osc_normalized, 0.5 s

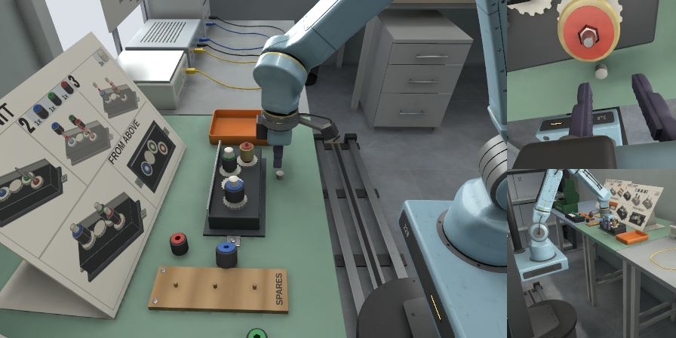R 475 -74 56, 1 0 -100, 0 -100 0, 40. Camera 499 474 491, 3 -77 -64, -100 -3 -1

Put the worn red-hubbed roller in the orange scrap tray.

[0.324, 0.023, 0.351, 0.000, 0.000, 0.000, -0.11]
